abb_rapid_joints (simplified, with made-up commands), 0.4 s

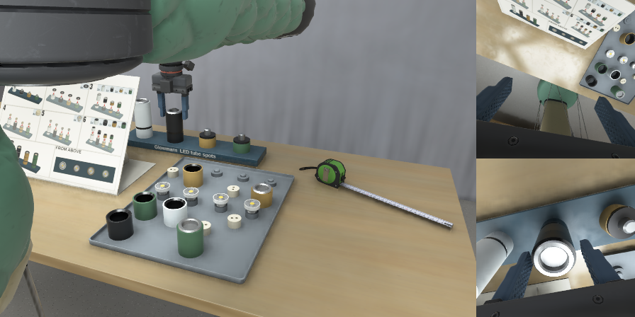R joints 85 16 -104 64 92 -74 57, 962 -22 113, 1 0 -100, -16 -99 0, 64. L joints 108 50 -88 123 -73 97 -107, 617 174 483, 0 0 -100, 0 -100 0, 110. Torso joints 814. Camera -150 -400 511, 89 14 -43, 16 -99 1
T_ROB_R: MoveAbsJ [85.4,15.9,-103.8,63.7,92.0,-73.9,57.4], v10, fine, tool0;
T_ROB_R: g_MoveTo 63.9;
T_ROB_L: MoveAbsJ [107.8,50.3,-88.5,122.5,-72.7,96.6,-106.6], v10, fine, tool0;
T_ROB_L: g_MoveTo 110.0;
Set_torso [814.1];

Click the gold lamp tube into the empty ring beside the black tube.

T_ROB_R: MoveAbsJ [85.9,16.0,-103.4,63.8,92.2,-74.7,57.3], v30, fine, tool0;
T_ROB_L: MoveAbsJ [107.8,50.3,-88.5,122.4,-72.7,96.6,-106.7], v10, fine, tool0;
